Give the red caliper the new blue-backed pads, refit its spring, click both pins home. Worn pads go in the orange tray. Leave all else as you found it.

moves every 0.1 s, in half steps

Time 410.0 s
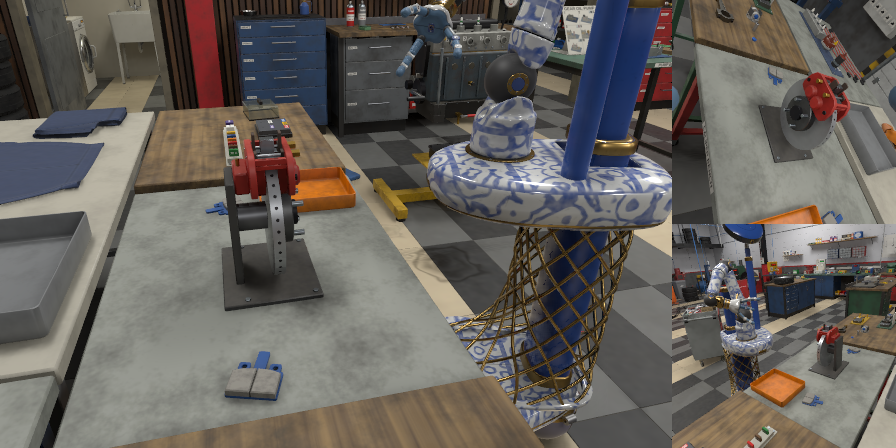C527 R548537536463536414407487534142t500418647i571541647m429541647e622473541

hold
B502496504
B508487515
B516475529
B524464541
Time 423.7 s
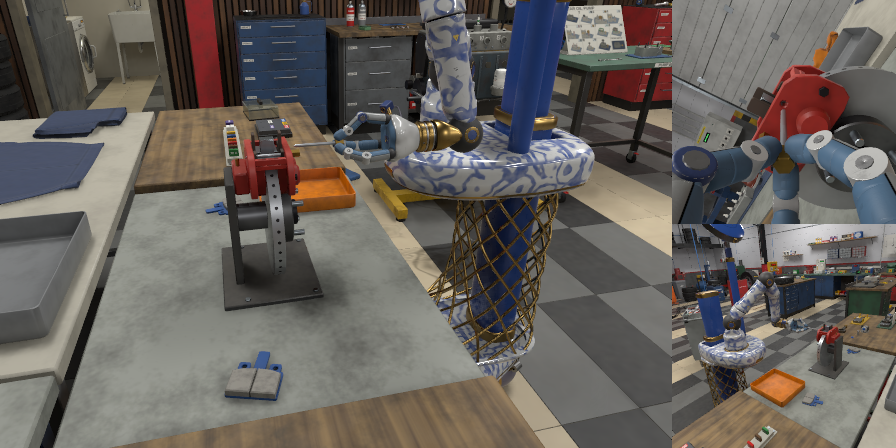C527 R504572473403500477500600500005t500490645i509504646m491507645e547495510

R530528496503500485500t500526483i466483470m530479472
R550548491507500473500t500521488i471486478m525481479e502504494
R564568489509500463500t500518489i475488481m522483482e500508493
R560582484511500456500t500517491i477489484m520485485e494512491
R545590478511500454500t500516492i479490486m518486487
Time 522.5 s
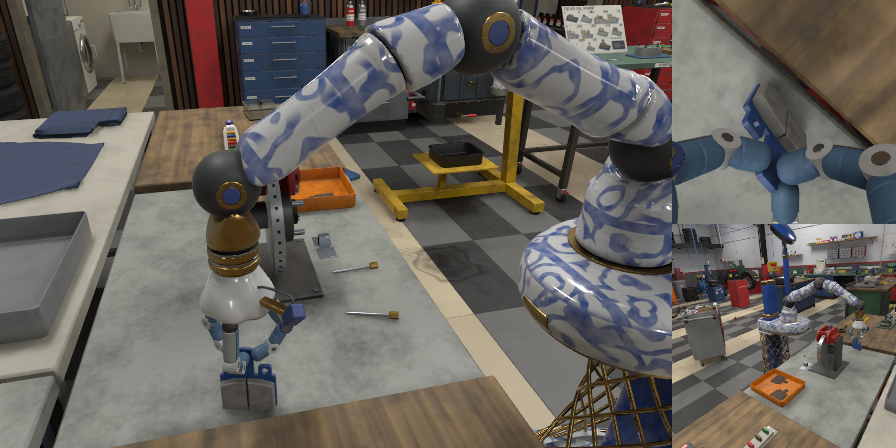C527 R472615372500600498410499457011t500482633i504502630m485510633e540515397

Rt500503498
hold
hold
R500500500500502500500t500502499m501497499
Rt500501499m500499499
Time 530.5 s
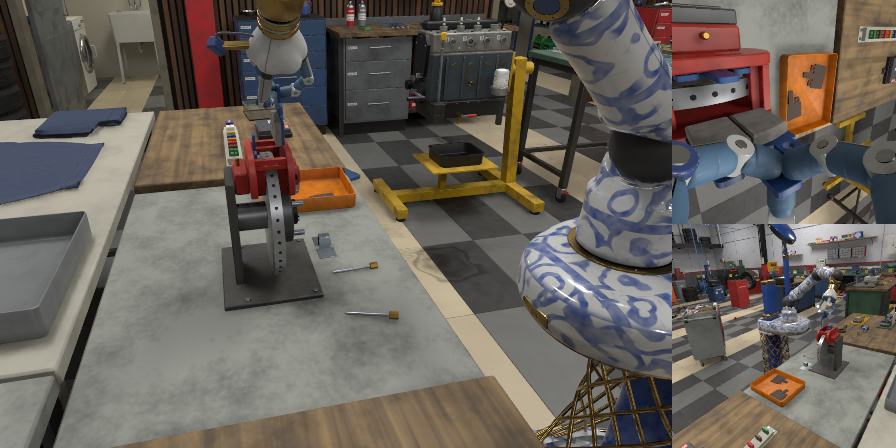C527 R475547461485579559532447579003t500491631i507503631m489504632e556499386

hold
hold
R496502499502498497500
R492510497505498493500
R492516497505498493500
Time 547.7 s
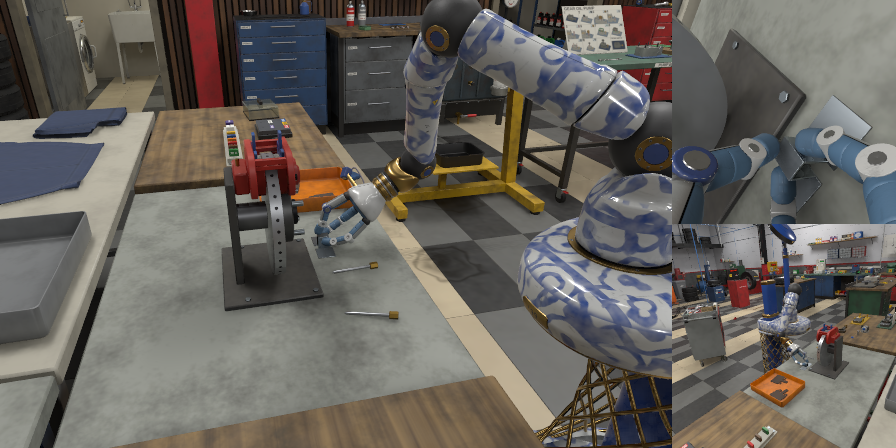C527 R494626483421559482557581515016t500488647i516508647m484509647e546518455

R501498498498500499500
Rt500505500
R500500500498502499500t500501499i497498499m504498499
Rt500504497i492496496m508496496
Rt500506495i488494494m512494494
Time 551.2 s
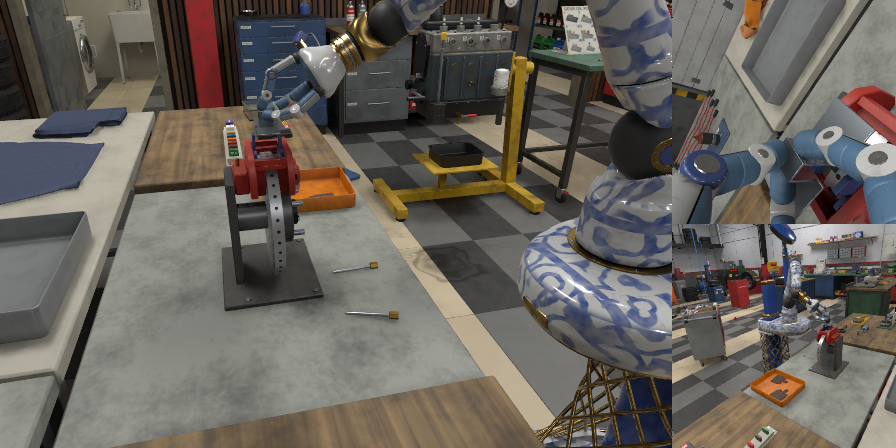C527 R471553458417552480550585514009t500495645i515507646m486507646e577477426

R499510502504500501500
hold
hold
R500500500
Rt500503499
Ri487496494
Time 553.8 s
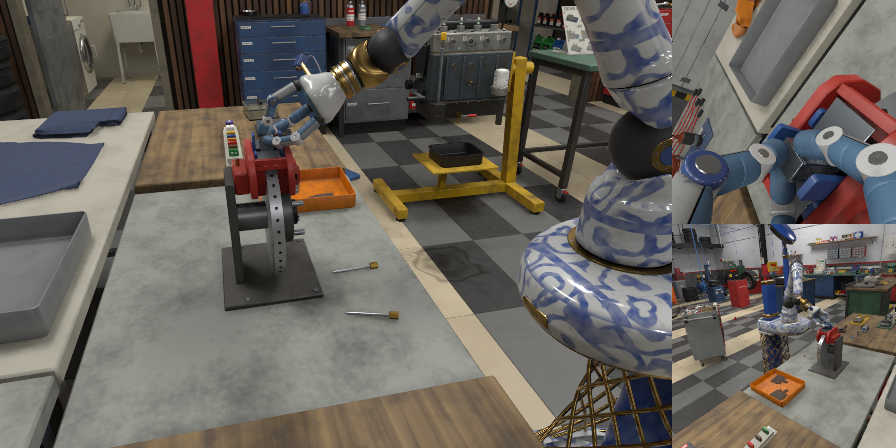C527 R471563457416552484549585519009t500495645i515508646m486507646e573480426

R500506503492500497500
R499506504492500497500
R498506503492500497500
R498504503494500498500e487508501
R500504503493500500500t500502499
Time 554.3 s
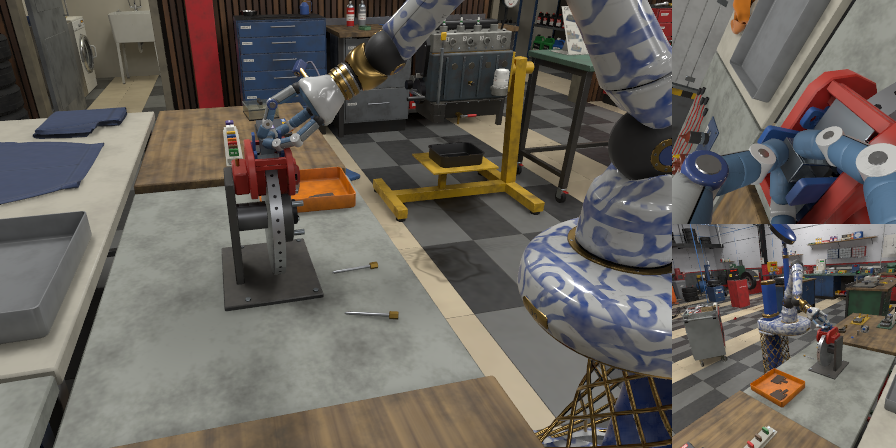C527 R471564458417552480550585513009t500495645i515508646m486507646e570481427

R500502500
hold
hold
Ri490497495m510497495
R500500500498500499500t500501500i496499499m503499499
Rt500499500i501500500m499500500
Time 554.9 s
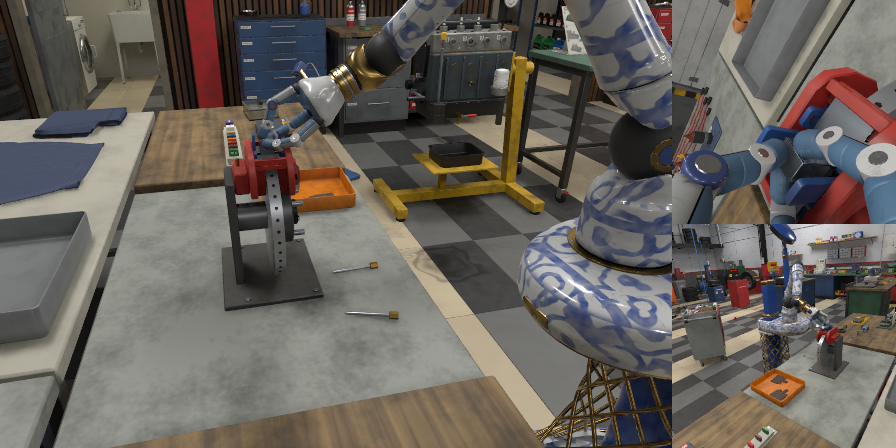C527 R471565458417552479551585512010t500494646i515508646m485508646e570482427

Rt500498500i501501500m499501500
R500500500498502499500t500498500i501501500m499501500
Rt500497500i502502500m498501500
R500500500500500500500t500492500i505504500m495503500
Rt500488501i506505500m495504500
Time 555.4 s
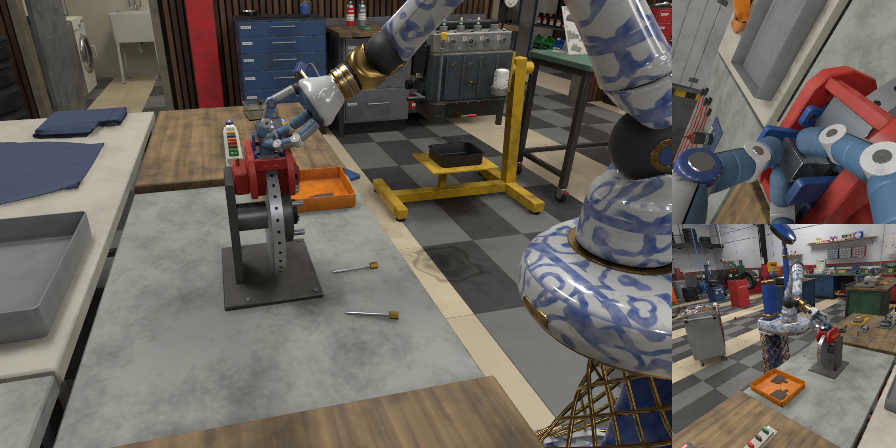C527 R471565458417552479551585511017t500490646i518509646m482509646e570481427

Ri507506500m497503500
R502498501t500494501i506506501
R503486502t500496500i506507501m499502500
R506472502i505507501m500501500
R510456502i501502501m501499501
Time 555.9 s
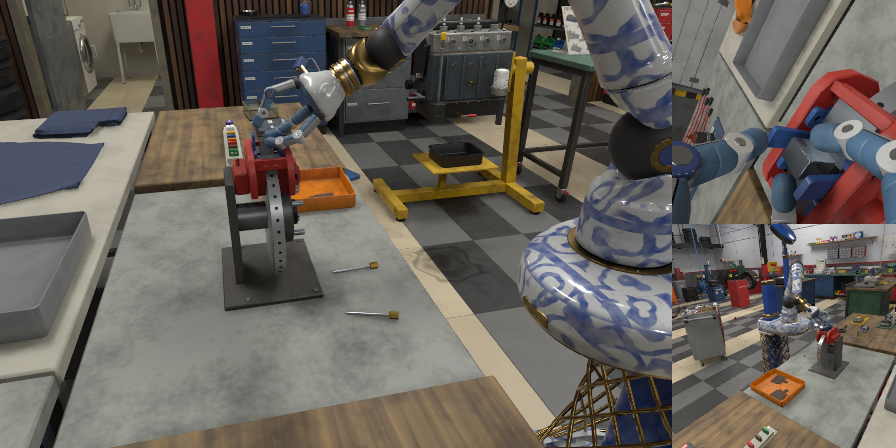C527 R471562458417552479551585511034t500479647i525515646m479512646e572480427

R510448502i497498500m502499500
R508456503i495496500
R506470502i494496500
R503486502i496497500
hold
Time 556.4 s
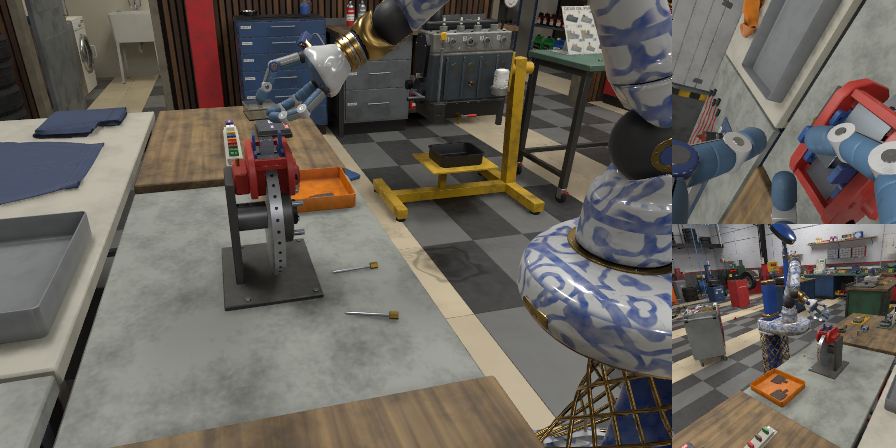C527 R473552459417552479551585511029t500478646i520512647m481511646e578477426

R500500500
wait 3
Rt500497501i502501501m498501501
Rt500483505i515508505m485508505
Rt500463505i533519505m467519505
Rt500452501i545526500m455526500
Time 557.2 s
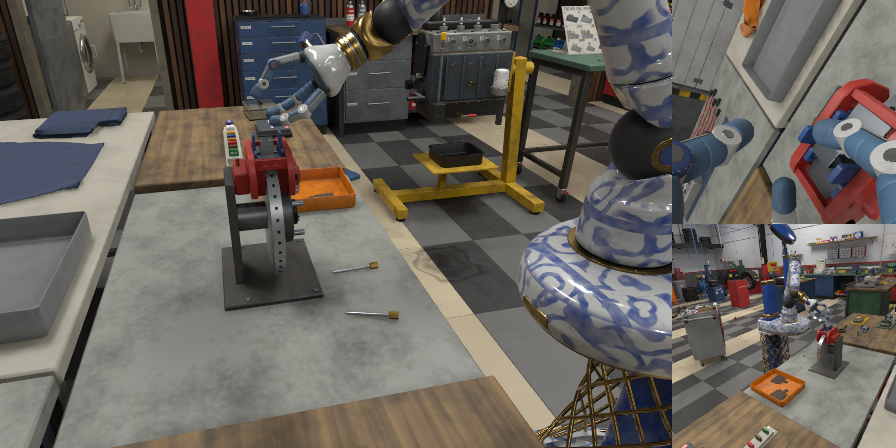C527 R473552459417552479551585511046t500468650i527515650m473515650e578477426

Rt500458496i539522495m461522495
Rt500474494
Ri510506496
hold
Rt500499500
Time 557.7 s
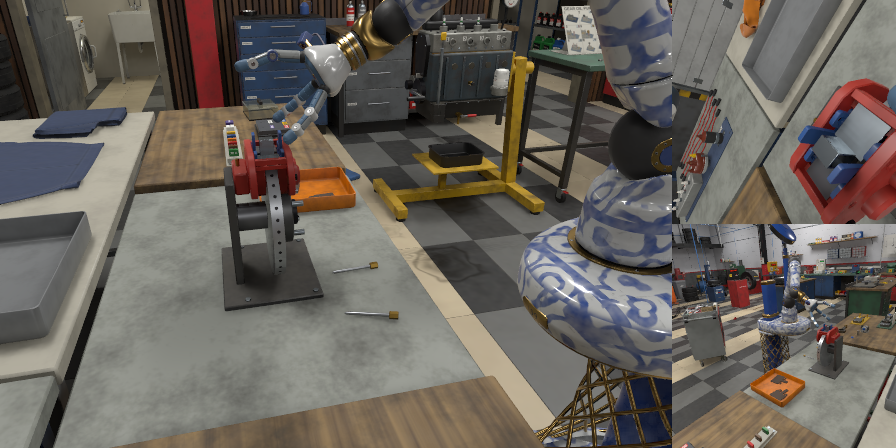C527 R473552459417552479551585511142t500419646i570541647m429540647e578477426

hold
Rt500502500i499500500m502499500
R506502502503492502500t500511500i494497500m506497500
R515508503510482507500t500512500i490494500m511494500
R527518504518466510500t500511500i490494500m510494500
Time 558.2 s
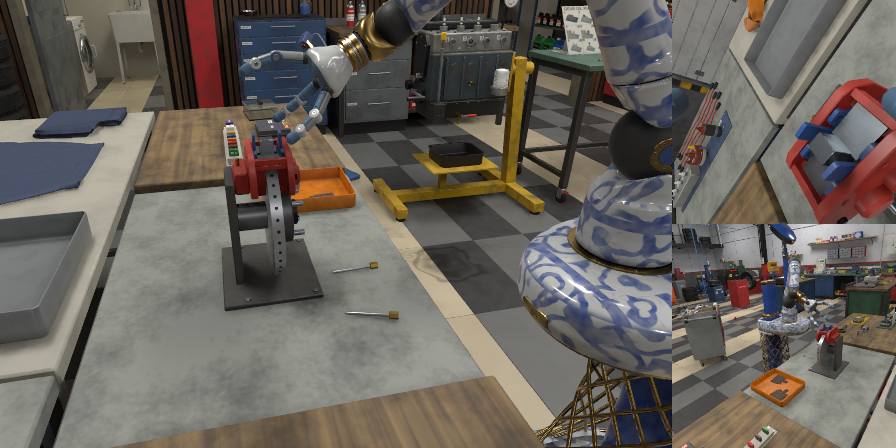C527 R475553459418551475548586517132t500427647i565538647m435537647e577477427

R537526506524450514500t500507500i491494500m510494500
R543530508529444518500t500506500i491494500m510494500
R545530509529442518500t500504500i491494500m510494500
R543528508529440518500t500505500i491495500m510494500
R543530508529440518500t500506500i490495500m510494500
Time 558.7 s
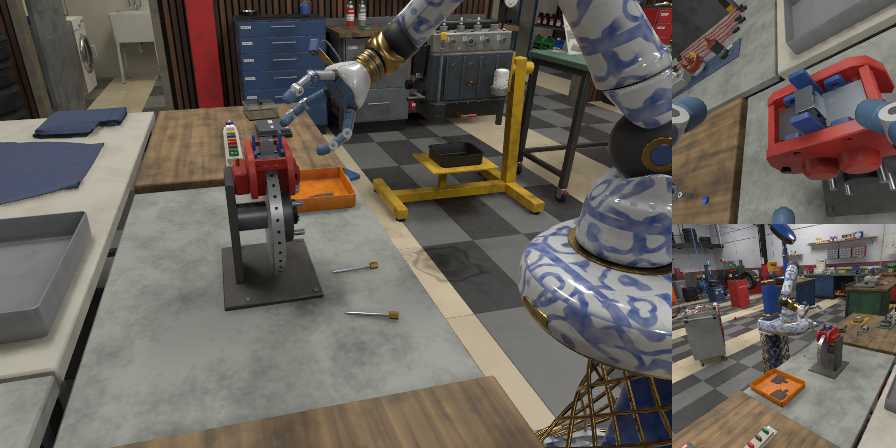C527 R486560460430549448515581557103t500437647i551529647m450528647e570484437

R541532507529440518500t500508500i490495500m510494500
R539532508529440518500t500508500i490495500m510494498
R536532508528442515500t500509500i490494496m511494494
R535534505528442515500t500508500i490494492m511494490
R534534504529442518500t500508500i490494488m511494488
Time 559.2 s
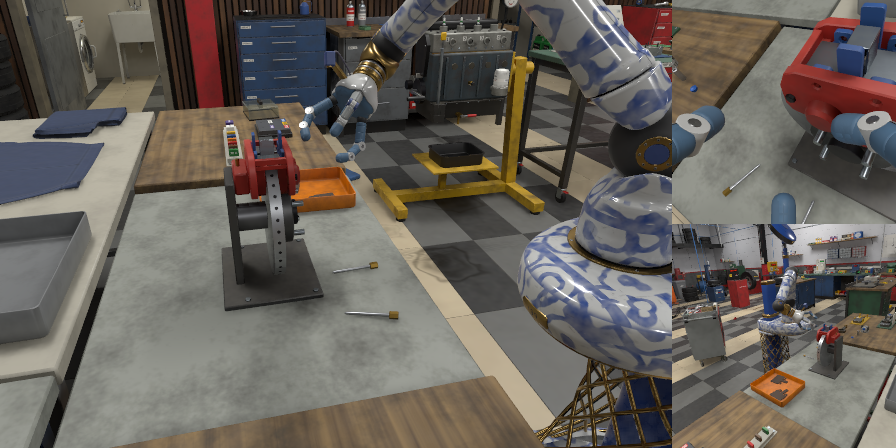C527 R498569462456556430465561571070t500449647i535520643m467519641e563492446

R531534505529442518500t500510495i490494489m509495491e477524508
R528536505529442518500t500512491i491495493m509495495
R525538503529442518500t500512489i491495497m508495499
R523538502530442516500t500512490i491495499m505497500
R523538502532442517500t500510494i495497500m504498500
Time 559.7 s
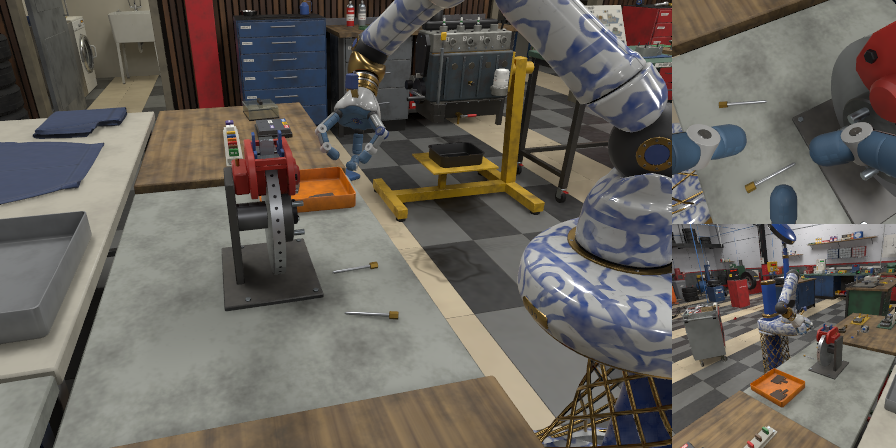C527 R507580463485571431420533551038t500467636i521512633m480511633e558497447

R520542499530442516500t500507497i496497500m504498500
R517544500529442518500t500505499i497498500
R514546500529442518500t500505500
R513546499532444517500t500505500
R508548499532444517500t500502499i499500499m501499499
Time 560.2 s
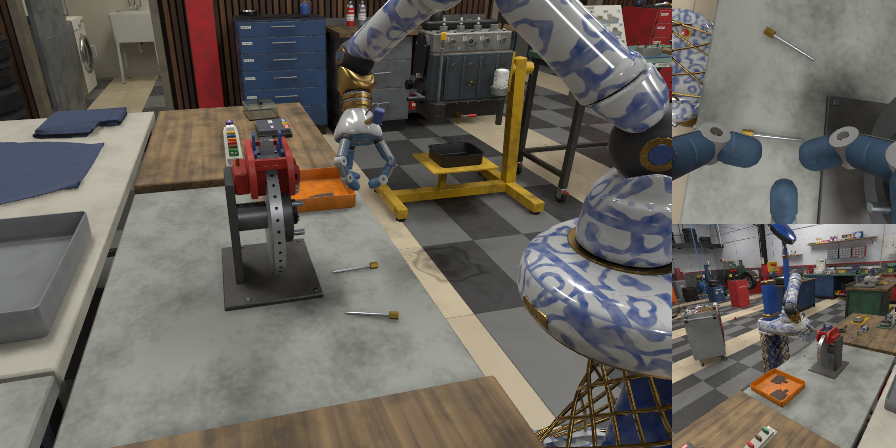C527 R512593463505587451400508505025t500477633i517509633m483509633e556496442

R508548496532442517500t500504498i495497497m505497497e495490462
R505550496529442518500t500503500i500501500m500500499e498488462
R505552496529442518500t500503499i497498498m503498498
R507554497531442519500t500501501i502501502m498502502
R510556497531444519500i502501501
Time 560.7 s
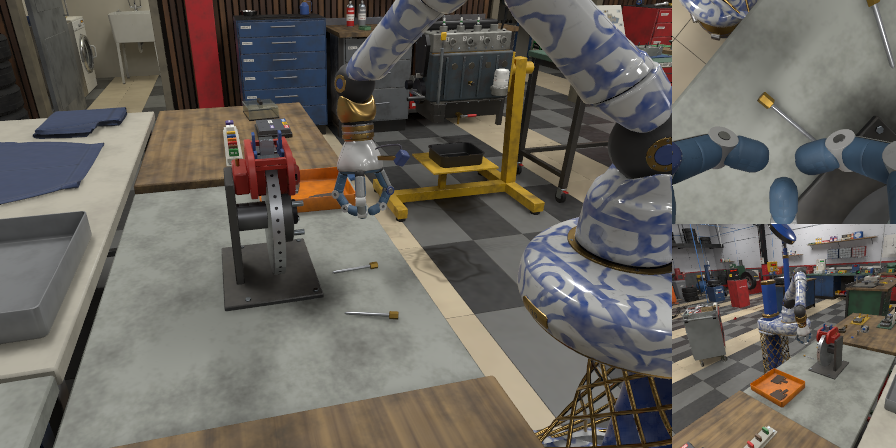C527 R515608463507598481413497451019t500481632i514508631m486508631e556493433

R508562496527450517500
R505566496524456514500
R504556498518470510500m499500500
R503542500
R500524500
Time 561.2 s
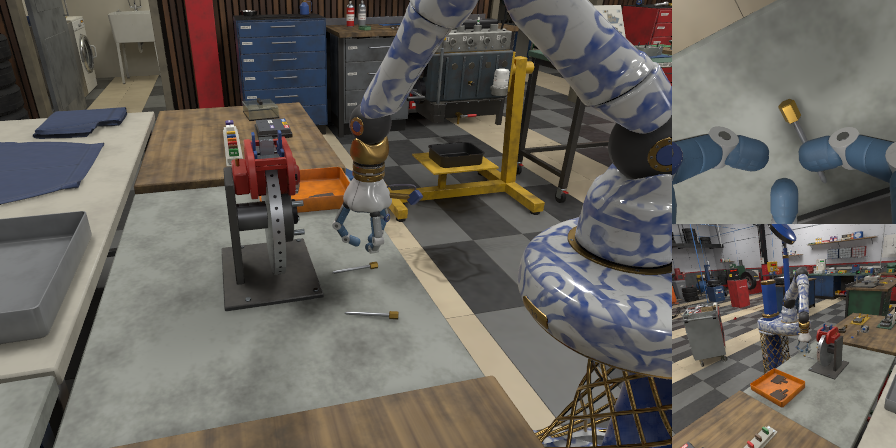C527 R516624463500600500435500424022t500481633i516510632m484510633e553495432

hold
R500500500500500500500
hold
hold
R501508498
R502520494500498500500
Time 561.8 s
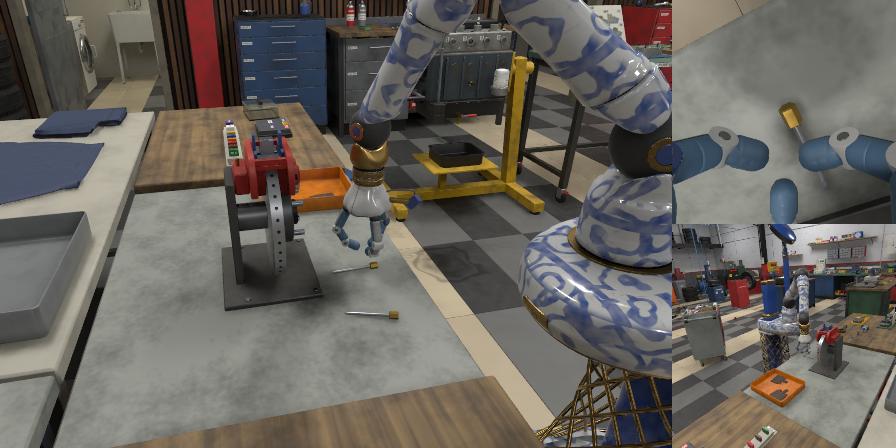C527 R516626463500600500435500424022t500481633i516510632m484509633e553496433

R501530491500496500500
R500534490500496500500
R500530493500496500500
R500522497
R500514500
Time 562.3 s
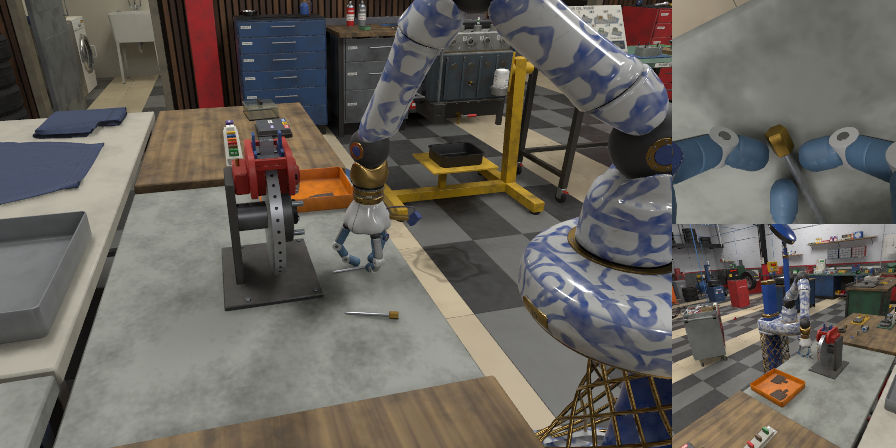C527 R516634461500600500437500422022t500481633i517510633m484509633e549501434

R500510500t500501500i499499500m501499500
R500506500t500505500i496498500m505497500
R500502500500502500500
Rt500504500i496498500m504498500
R501502498500502500500t500504500i496498500m504498500
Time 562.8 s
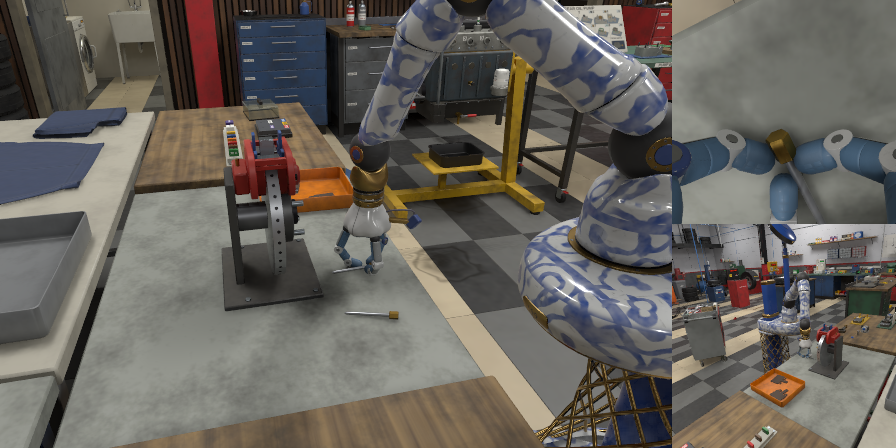C527 R516635461500600500437500423014t500485632i513508632m488507633e548501435

Rt500499500i501500500m504498500
R500502500500502500500i501500500m504498500
R500504500500504500500m505497500
hold
R501502498m504498500
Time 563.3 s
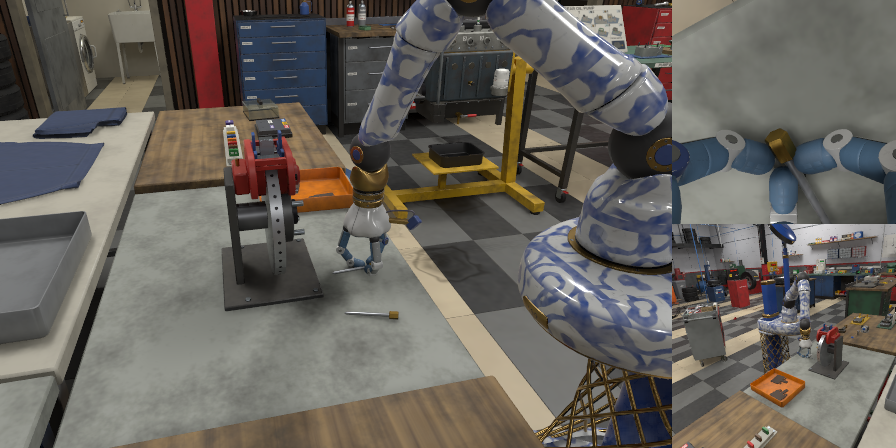C527 R516635461500600500435500424010t500485632i514508632m492504632e548501435

Rt500502499i498499499m502499498
Rt500505497i494497496m505498495
Rt500507496i490495494m509496493
Rt500506496i490494493m509496493
Rt500506498i490494494m508497496
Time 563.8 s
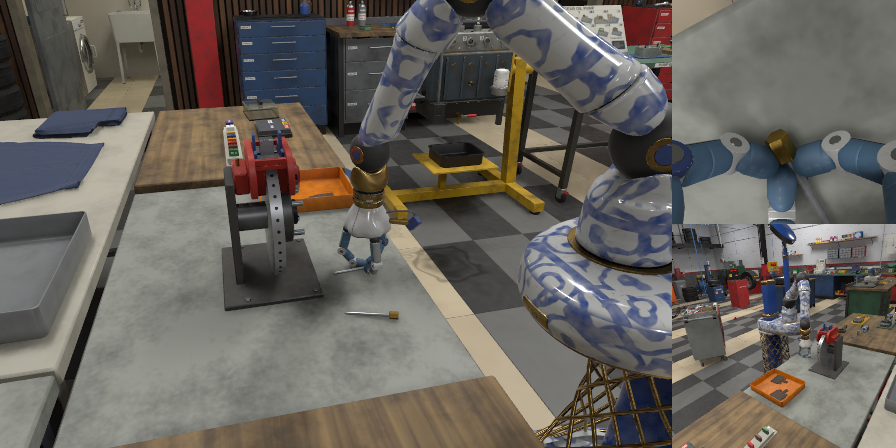C527 R516635461500600500435500424004t500488630i512507631m496501629e548501435

R500496500t500505497m507497495
R500484500
R499468502t500505497
R495450507t500502500i494496497m504500498
R489432512t500501500i496497498m502501499e525468478
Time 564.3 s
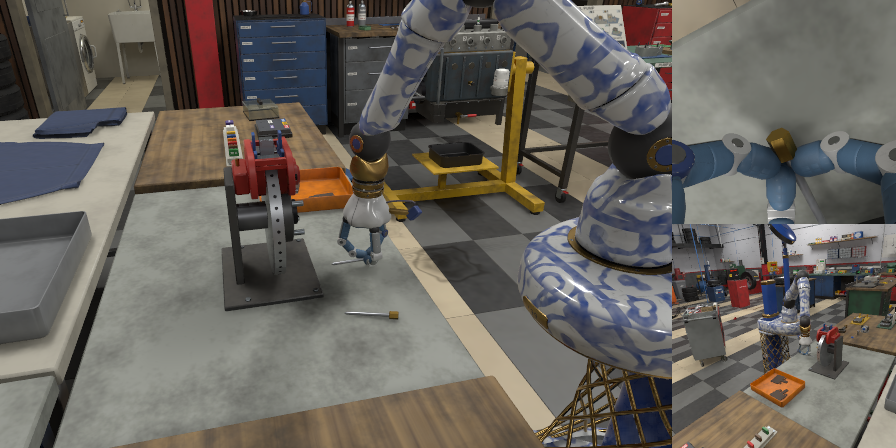C527 R516630462500600500435500424003t500489630i512507631m496500630e551497433

R482408519e533462477
R478392524e540458482
R477388526500500500500e539462486
R477390526e536468491
R478396524500500500500e531476495
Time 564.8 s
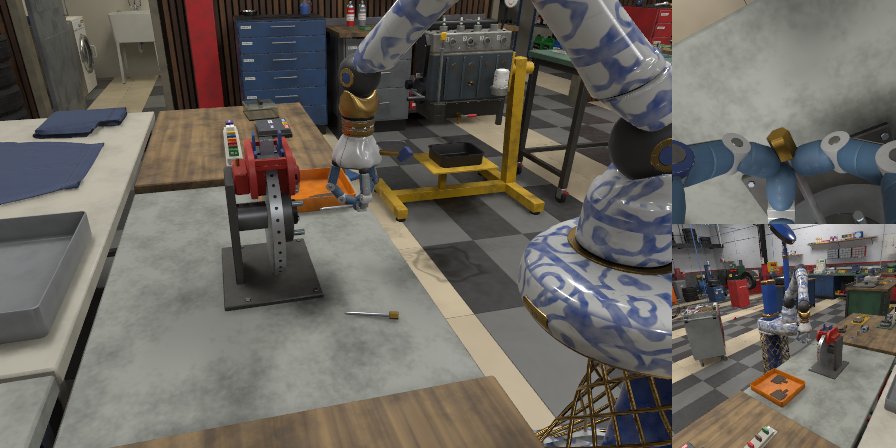C527 R510603467499600500435499424004t500488631i512507632m495501631e562487428

R479400522e525482496
R478404521499500502500
R475414519
R469436510
R464458502
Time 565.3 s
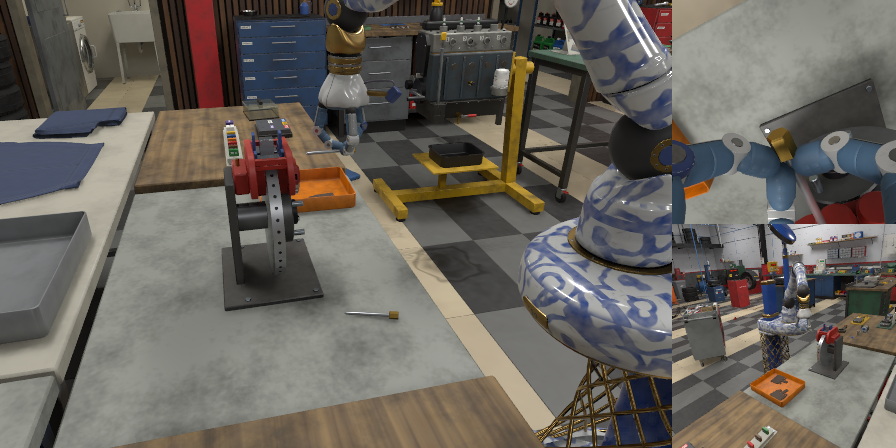C527 R503576473498600499435498424004t500488631i512507632m495501631e566484428

R467480499
R475494497
R485498497
hold
hold
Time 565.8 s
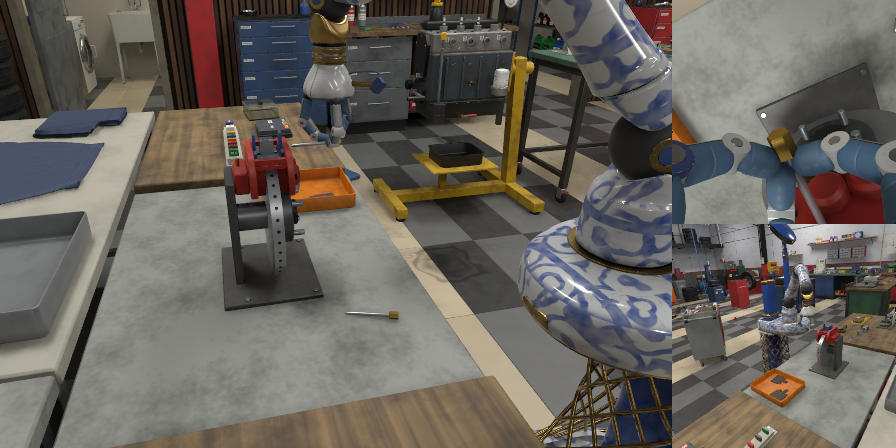C527 R497573472498600499435498424004t500488631i512507632m495501631e563486429

R497500500
R494500498500496500500
R494500498499494502500
R494500498
hold
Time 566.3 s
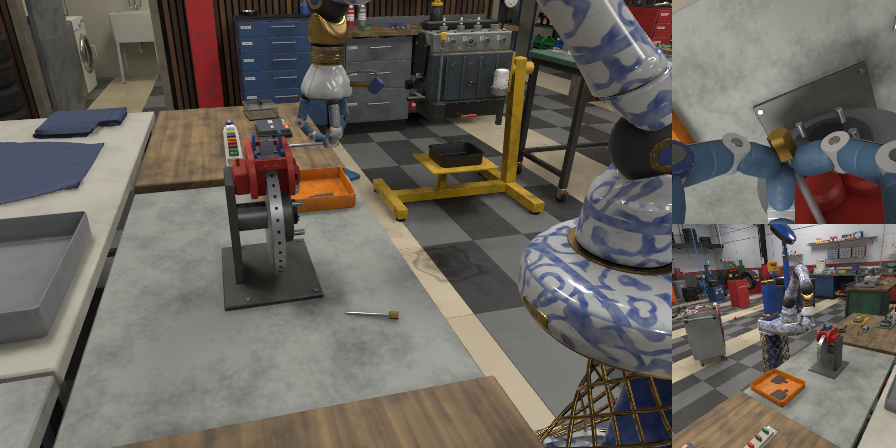C527 R496573472498600499437498422004t500488631i512507632m495501631e562487429

hold
hold
hold
R497500498
R492500497500498500500
R490500498m503500499
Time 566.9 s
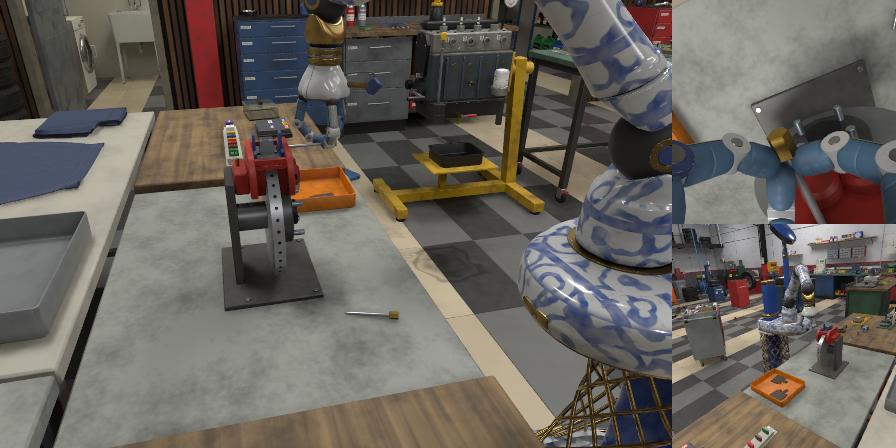C527 R494573471498600499437498422004t500488631i512507632m495501631e562487429

R490498498
R488498496
R488500496i495497497
R490500498t500502499
R490500498
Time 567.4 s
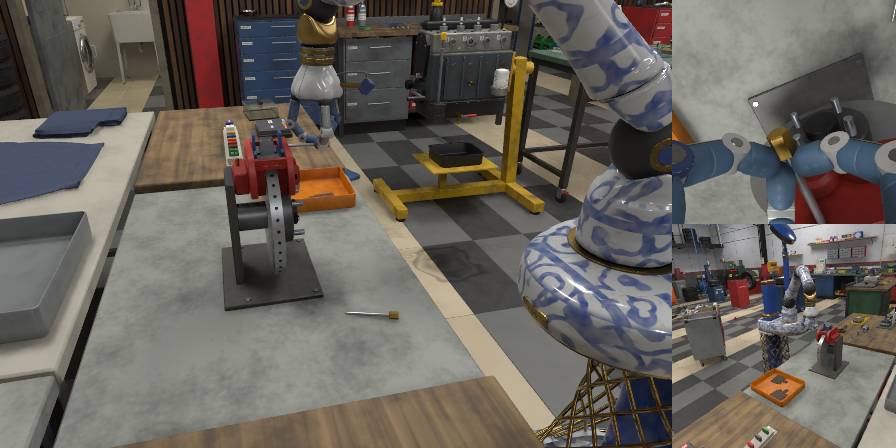C527 R492573471498600499438498422004t500488631i512507632m495500631e560489429

R491500496
R490500498
R490498498
R490500498
R490500498
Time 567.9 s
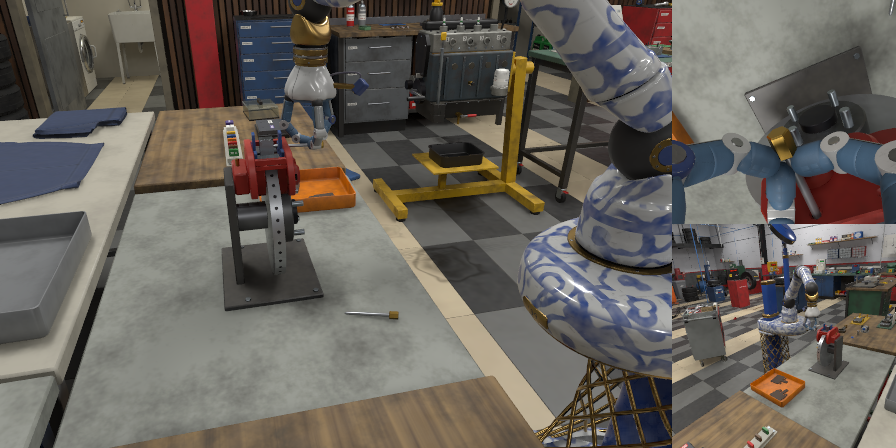C527 R488573470498600499438498422004t500488631i511507632m495500631e558490429

R490498498
R490498498
R491500496
R500500500
hold
